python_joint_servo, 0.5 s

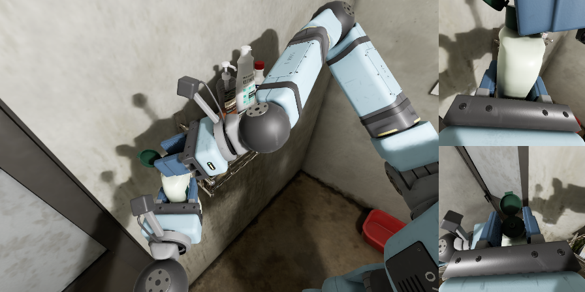R joints -34 136 57 119 56 -60 -92, 603 -220 1614, 94 1 -34, 1 -100 0, 37. L joints 96 10 -90 83 -2 16 -82, 601 -215 1525, 1 -100 0, -100 -1 0, 43. Torso joints 546. Camera 486 16 1867, 8 -72 -69, -100 -3 -8
right.servo_j([-0.592, 2.382, 0.996, 2.085, 0.982, -1.047, -1.602])
right.gripper.move(0.037)
left.servo_j([1.682, 0.167, -1.564, 1.445, -0.031, 0.281, -1.432])
left.gripper.move(0.043)
torso.move(0.546)

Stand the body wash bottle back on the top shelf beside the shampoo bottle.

right.servo_j([-0.590, 2.382, 0.996, 2.086, 0.985, -1.047, -1.603])
right.gripper.move(0.001)
left.servo_j([1.681, 0.167, -1.564, 1.445, -0.031, 0.280, -1.433])
left.gripper.move(0.057)
